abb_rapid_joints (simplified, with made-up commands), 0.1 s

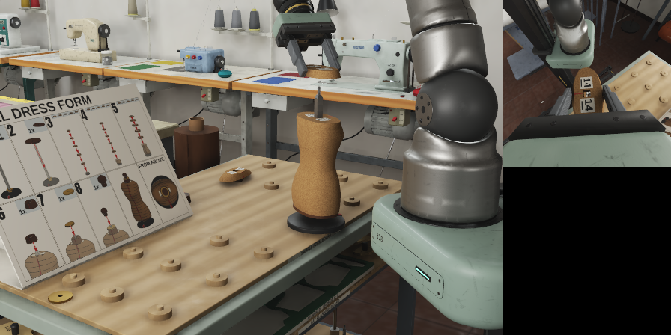R joints 88 23 15 101 2 103 10, 136 -328 321, -9 71 -69, 99 12 0, 59. Torso joints 570. Base. Camera 580 881 492, -24 -93 -27, -97 25 -1
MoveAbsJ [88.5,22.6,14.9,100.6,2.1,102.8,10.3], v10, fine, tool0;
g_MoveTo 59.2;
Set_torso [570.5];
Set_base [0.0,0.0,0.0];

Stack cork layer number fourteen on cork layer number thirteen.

MoveAbsJ [87.6,22.3,15.5,102.4,1.1,100.4,9.4], v100, fine, tool0;
g_MoveTo 51.5;
